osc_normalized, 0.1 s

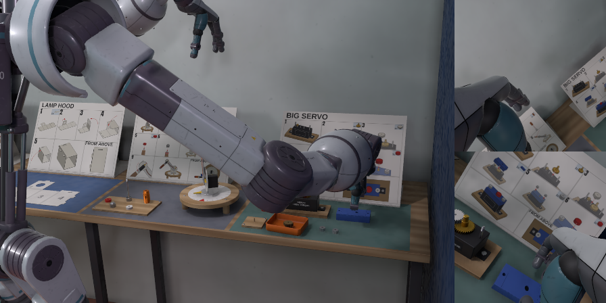R 699 -565 49, 0 0 -100, 98 22 0, 33, tips 23 21 139, 24 95 140, 9 55 92. L 636 -94 513, 0 0 -100, -100 0 0, 119, tips 21 14 152, 30 -130 154, 6 -130 154. Base. Camera -726 -1016 704, 80 51 -31, 52 -85 -5

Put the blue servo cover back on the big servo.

[-0.002, 0.000, -0.070, 0.000, 0.000, 0.000, 0.44, 0.000, 0.000, 0.000, 0.000, 0.000, 0.000, 0.000, 0.000, 0.000, 0.000, 0.000, 0.000, 0.000, 0.000, 0.000, -1.00, 0.000, 0.000, 0.000, 0.000, 0.000, 0.000, 0.000, 0.000, 0.000, 0.000, 0.000, 0.000]
